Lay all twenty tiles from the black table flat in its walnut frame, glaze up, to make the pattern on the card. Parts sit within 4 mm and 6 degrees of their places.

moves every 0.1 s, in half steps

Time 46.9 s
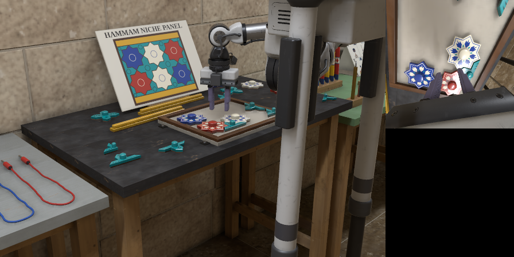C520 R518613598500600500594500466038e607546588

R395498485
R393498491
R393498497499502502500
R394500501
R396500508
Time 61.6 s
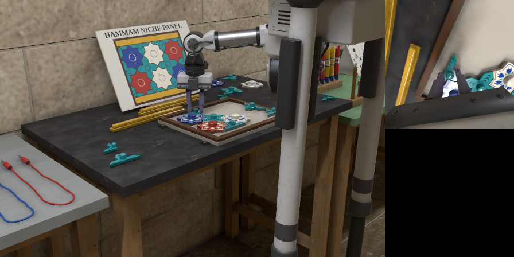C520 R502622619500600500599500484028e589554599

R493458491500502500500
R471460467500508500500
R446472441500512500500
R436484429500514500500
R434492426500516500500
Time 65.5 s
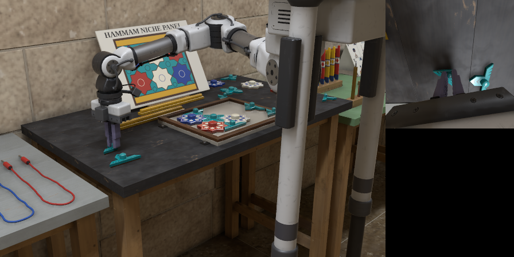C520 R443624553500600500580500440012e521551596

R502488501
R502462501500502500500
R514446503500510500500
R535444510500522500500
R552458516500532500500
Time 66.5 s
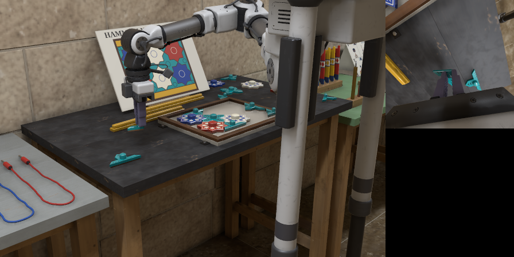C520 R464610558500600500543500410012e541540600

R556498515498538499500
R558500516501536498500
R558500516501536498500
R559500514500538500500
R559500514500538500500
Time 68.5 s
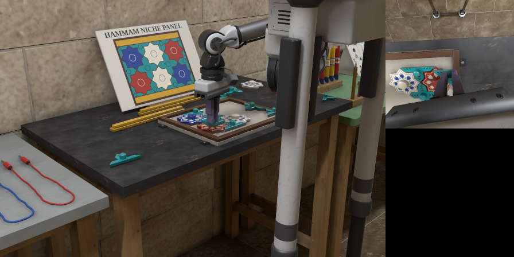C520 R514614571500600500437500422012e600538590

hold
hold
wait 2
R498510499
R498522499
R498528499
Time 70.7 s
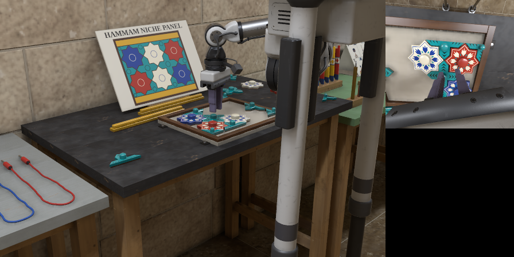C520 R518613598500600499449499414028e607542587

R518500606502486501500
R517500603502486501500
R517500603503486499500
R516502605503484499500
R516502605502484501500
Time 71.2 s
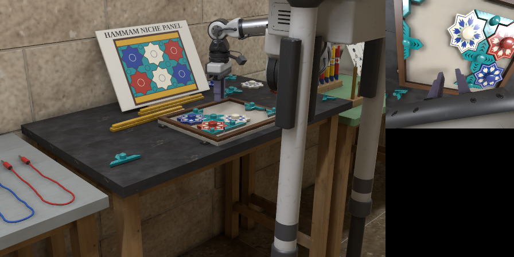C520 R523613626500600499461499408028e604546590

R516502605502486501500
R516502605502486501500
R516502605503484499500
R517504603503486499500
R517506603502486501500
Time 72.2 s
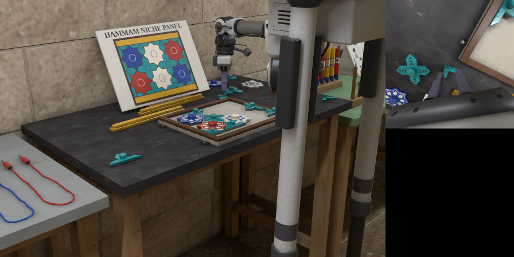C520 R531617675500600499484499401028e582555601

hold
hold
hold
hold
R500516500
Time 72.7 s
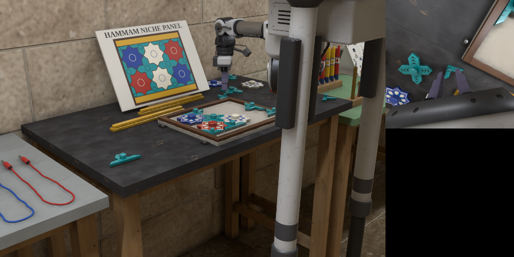C520 R531618676501600500484500401028e581555601

R500532500
R500536500
R498526499
R500514500
hold
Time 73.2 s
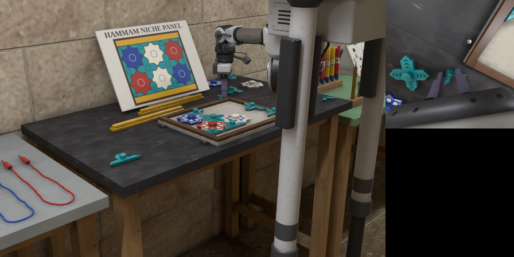C520 R531625676501600500484500401028e581559601

hold
R500500500500500500482
hold
hold
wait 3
R500496500
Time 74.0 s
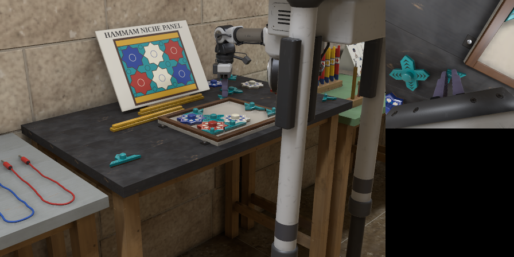C520 R531625676501600500484500401012e581559601

R500476500
R501454498500496500500
R501448490500484500500
R504454482500472500500
R505468479500466500500
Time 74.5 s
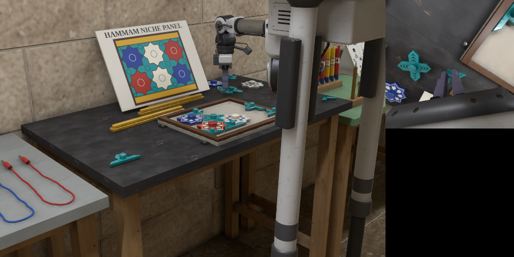C520 R531615674500600500495500400012e583553600

R507480479500464500500
R505488479498464499500
R505492479498464499500
R505494479499464502500
R507494479499464502500
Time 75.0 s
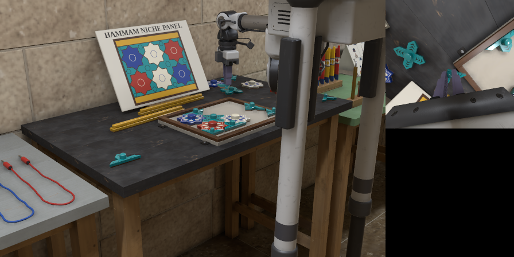C520 R533611668500600500529500404012e590551598

R505496479500464500500
R505498479500466500500
R505500479500466500500
R505500479500464500500
R505500479498464499500
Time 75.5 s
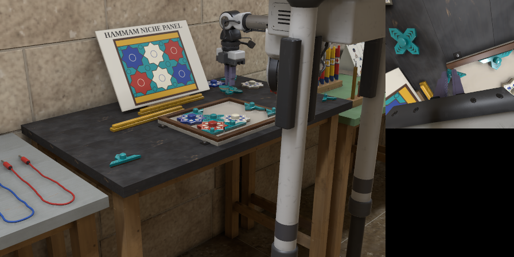C520 R534611662500600500560500420012e596551595

R505500479498464499500
R505502479500464500500
R505502479500464500500
R505502479500466500500
R505502479500466500500
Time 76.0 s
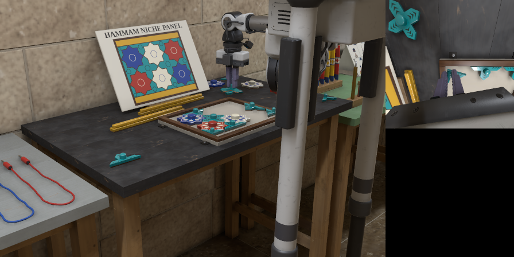C520 R536611656500600500583500444012e600551593

R505502479498468499500
R506502483498470499500
R503500486500476500500
R501502490500484500500
R502512494
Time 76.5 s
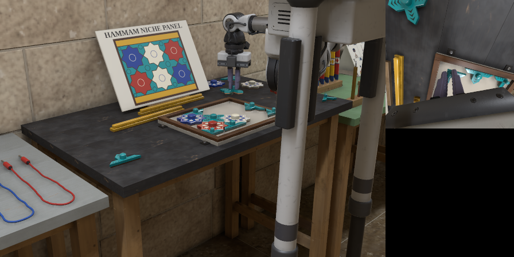C520 R537611652500600500594500466012e604552591

R503524499
R500518500500500500500
hold
hold
hold
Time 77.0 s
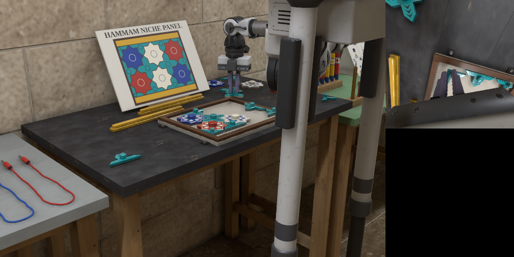C520 R537614652500600500594500467012e604553591

hold
R500510500
R500522500
R500528500
R500526500
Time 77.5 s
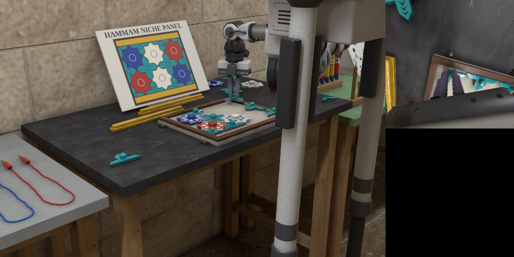C520 R537619652500600500594500467012e604555592

R500522500
R500516500500498500511
hold
hold
hold
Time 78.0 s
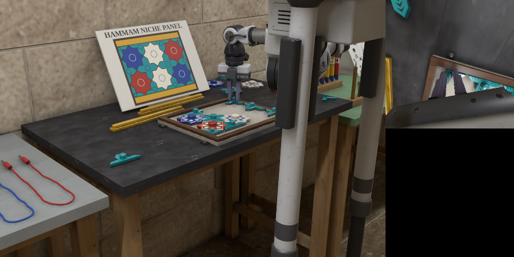C520 R537622652500600500595500468023e604557592

hold
hold
R502496501
R506476502
R518456504
R552458508500502500500
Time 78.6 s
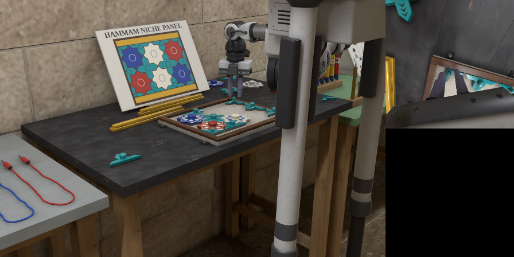C520 R539617652500600500595500468023e605554591

R588474514500502500506
R610488517500502500500
R612494518
R610498517500502500500
R610498519500502500500
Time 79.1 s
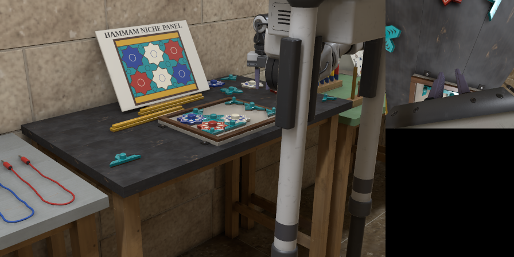C520 R566613657500600500594500466029e617553582

R610500519500502500500
R610500517
R610500517500502500500
R612502518
R610504517501502498500
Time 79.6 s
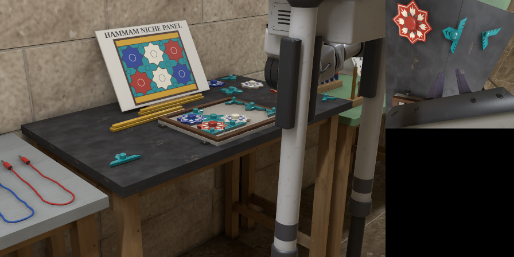C520 R597613662499600499594501465029e624554576

R609506516
R600510516501502498500
R588516516
R568518513
R546514508
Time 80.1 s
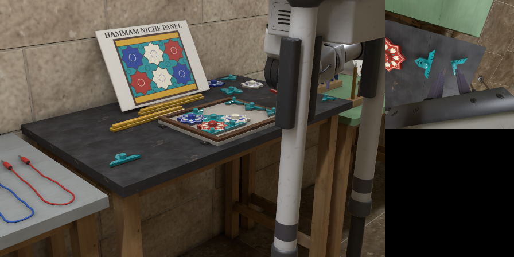C520 R622616666499600499593500463029e624557576

R524508504
hold
R500500500500502500500
R500500500
hold
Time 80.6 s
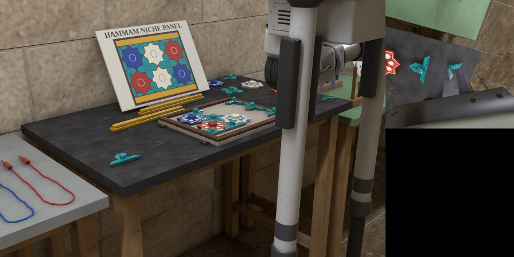C520 R625617666500600499593500463029e623557576

hold
R499518502
R499534502
R500536500
R500528500
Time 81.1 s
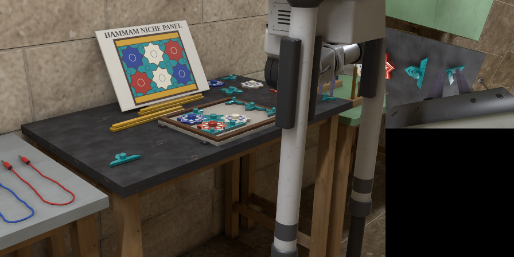C520 R625624666500600499593500463029e623560577

R500516500
hold
hold
R500500500500500500481
hold
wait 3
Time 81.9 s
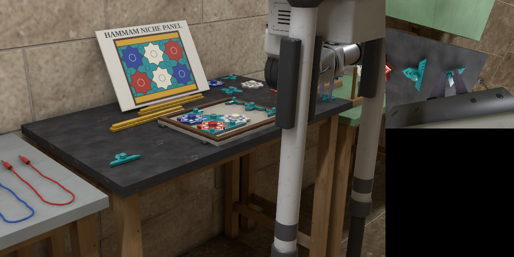C520 R625625667500600499593500463013e623561577

hold
R500496500
R498474499
R492450497
R466442488501492498500
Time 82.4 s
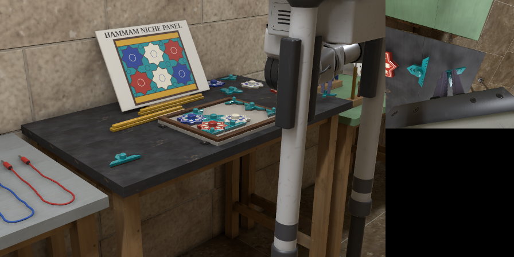C520 R624620666500600500593500463011e623558576

R435446480500484500500
R410464473500482500500
R399482467500480500500e511492487
R398494465499478502500
R396496464497476501500
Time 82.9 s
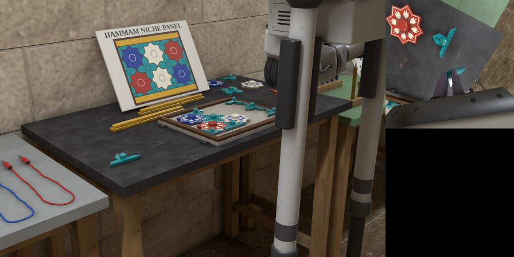C520 R601611659500600500598500479011e627554572

R396498464498478499500
R396498464500478500500
R397498462499478502500
R399500463499478502500
R399500461499478502500
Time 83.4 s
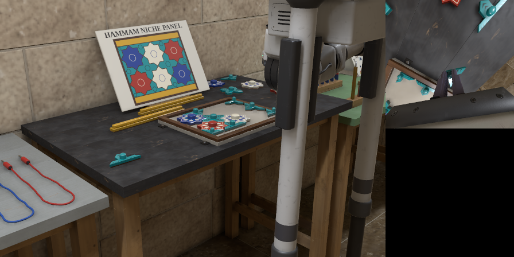C520 R573610648500600500600500500011e625552574

R397500460497476501500
R398500458498476499500
R400500459500478500500
R401498457499478502500
R401500455499478502500
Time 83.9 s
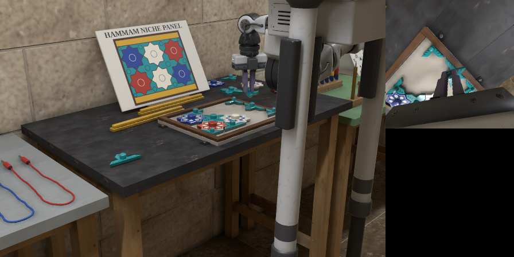C520 R546610637500600500598500522011e617551582

R401500455500478500500
R401500455500478500500
R401500455499478502500
R402500453499478502500
R404500452500478500500
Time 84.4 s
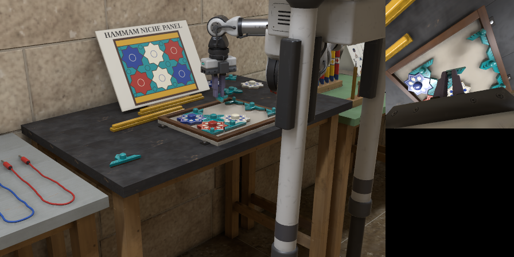C520 R519610624500600500591500542011e603550592

R404500452500478500500
R403502451500478500500
R405502450499478502500
R413502453499480502500
R423502459500482500500
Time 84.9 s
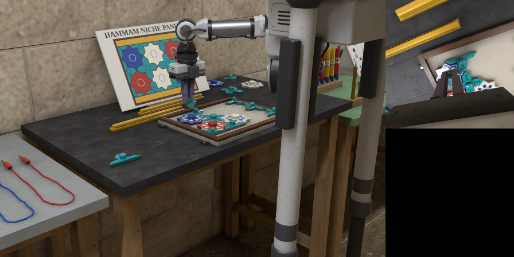C520 R493611611500600500580500559011e583550600

R442502467500486500500
R457504477500490500500
R479512488
R493522495499498502500
R500516500
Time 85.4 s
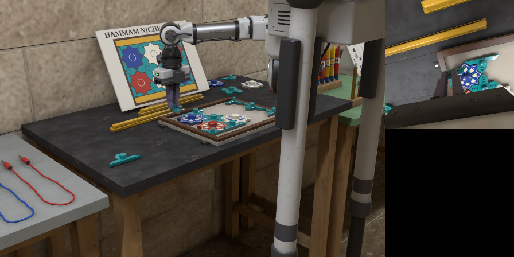C520 R484614606500600500575500566011e574551602

hold
hold
hold
hold
R500512500
R497522501
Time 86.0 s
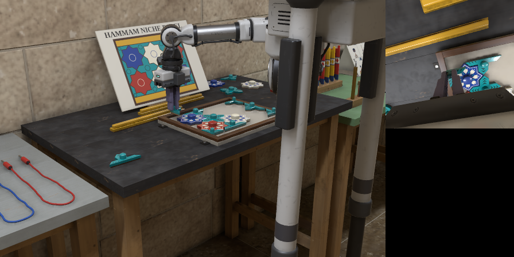C520 R484615606500600500575500566011e574552602

R497528501
R500526500
R502522501
R500516500500500500511e499518502
R500508500e497510501
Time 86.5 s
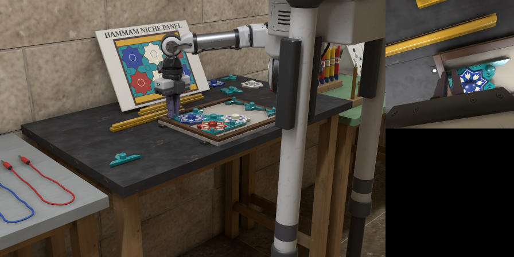C520 R483621606500600500575500566011e574556603

Re500500500
hold
R500496500
R497478497
R494458487
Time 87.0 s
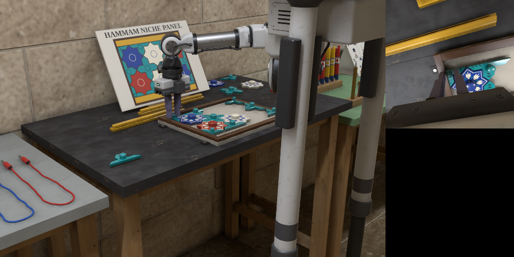C520 R483620606500600499575501566022e574555603

R481460457500498500500
R468472428500496500511
R461484410500496500500
R460492408500496500500
R458498407500496500500
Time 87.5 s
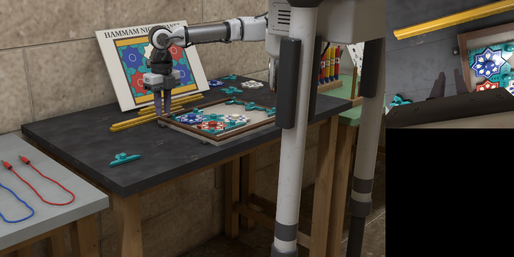C520 R475613587500600500573500568026e564551604

R459500405500496500500
R461500406498496499500
R460500408498496499500
R458500407500494500500
R458502407500494500500
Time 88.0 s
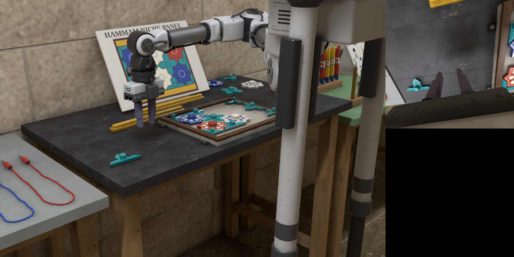C520 R464613561500600500570500571033e544549602

R460504408500496500500
R461508410500496500500
R463512417
R468516428497496501500
R475516443
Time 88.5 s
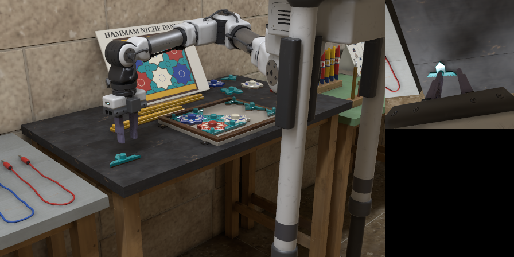C520 R454615538500600500568499573033e523549596

R482514460500498500500
R490508480
hold
hold
hold
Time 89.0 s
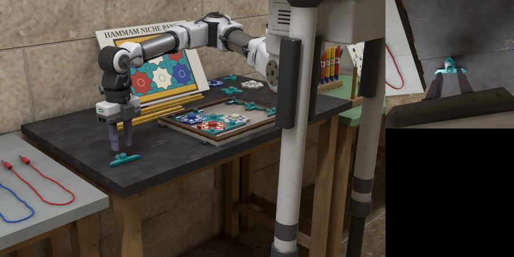C520 R452617533501600500567499574033e517550594

hold
R500516500
R501532503e501526504
R501534503e501528504
R500528500e499516502
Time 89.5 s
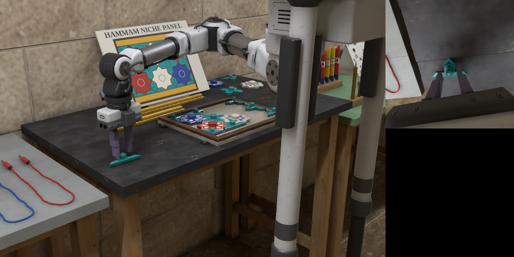C520 R452622533501600500567500574033e517554595

R500516500
hold
hold
R500500500500500500482
hold
hold
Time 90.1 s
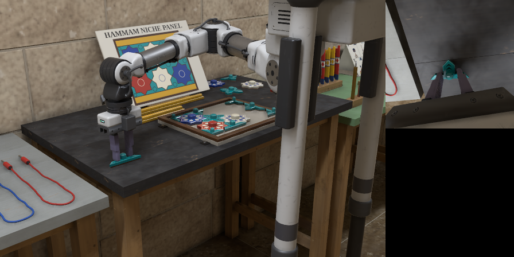C520 R452625533501600500567499574033e517555594

hold
hold
hold
R500496500
R500476500
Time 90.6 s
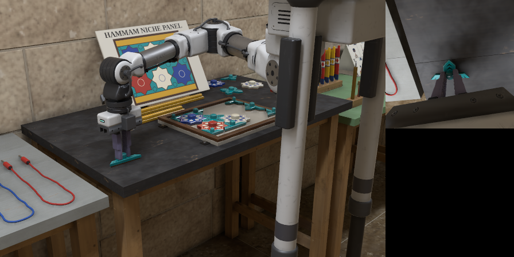C520 R452624533501600500567499574017e517555594

R497452497500502500500
R488440485500512500500
R478440473500524500500
R475458462500530500500
R479482457500534500500
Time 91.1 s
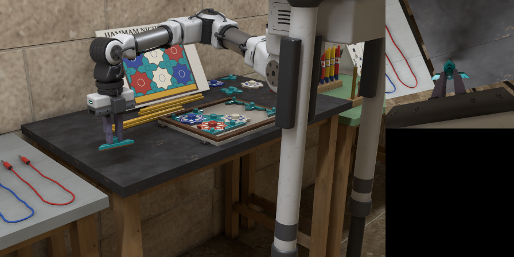C520 R448611527501600500580499560017e512547591

R485494457500532500500
R488498460500528500500
R494500468499522502500
R497502478499516502500
R500500487498508499500
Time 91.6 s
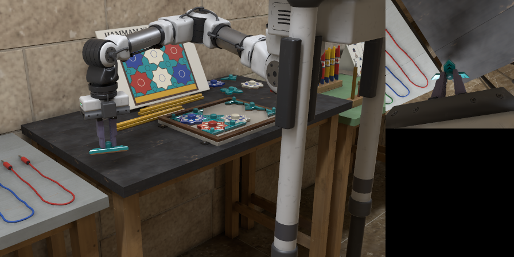C520 R446610518500600500591500542017e505546586

hold
R500500500500500500500
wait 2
B500498499
B501494498
B503489498
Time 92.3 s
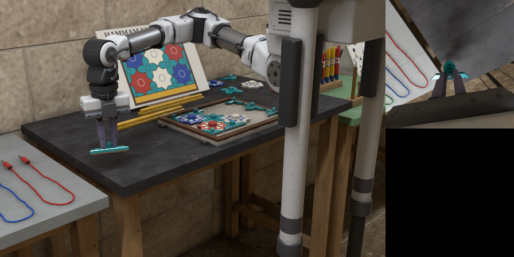C520 R446610519500600500591500541017e506546587

B504485497
B505481495
B507478494
B508474493
B508471493
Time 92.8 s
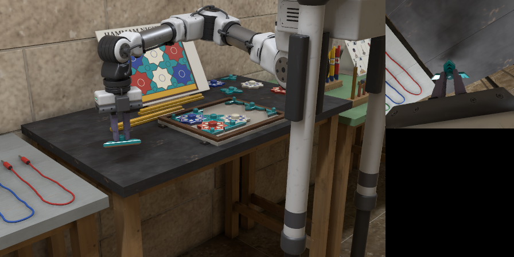C520 R454610531500600500592500540017e515546598

B509467492
B510465491
B510462490
B511460490
B512459490
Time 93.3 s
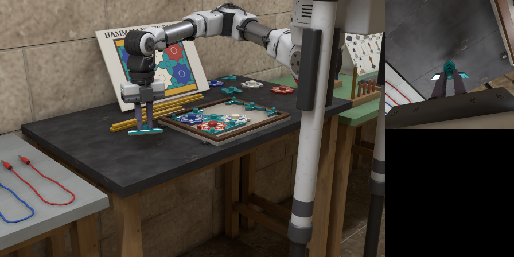C520 R467610553500600500593500537017e531546617

B512458489
B512457489
B512456489
B512456489
B512457489
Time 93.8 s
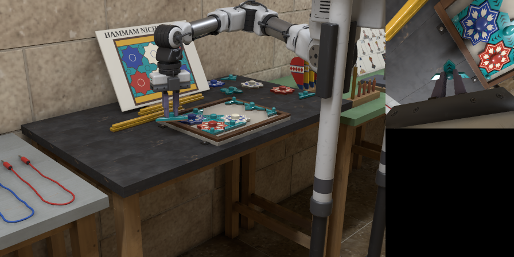C520 R485610579500600500595500533017e551546640

B512458489
B511459490
B511460490
B511462490
B510465491
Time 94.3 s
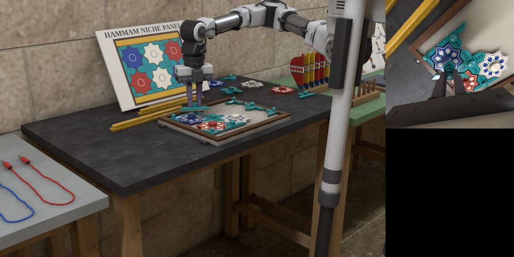C520 R503610602500600500596500529017e571546661

B509468492
B508471493
B507475494
B506478495
B505482495
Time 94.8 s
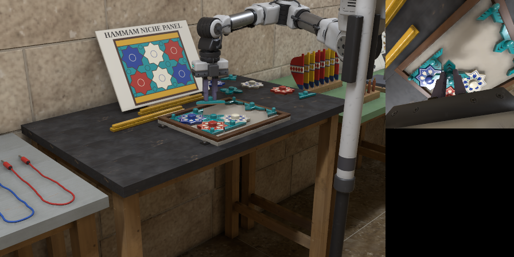C520 R515610617500600500596500526017e585546674

B504486496
B503490497
B502494499
hold
hold
